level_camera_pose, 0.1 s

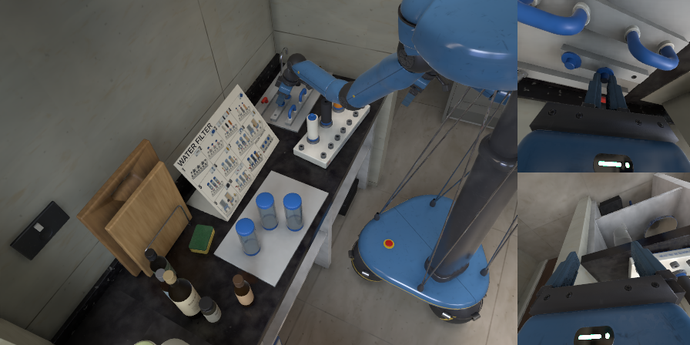R 460 1120 1192, -23 95 18, -62 0 -79, 94. L -64 1162 1286, -37 92 13, -34 0 -94, 15. Base. Camera 1988, -11 79 61, 99 13 0
R615780548477595518438500421094 L484791572463592513466500406015 B500500500

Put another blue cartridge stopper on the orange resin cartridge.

L484790571461592501497500400000
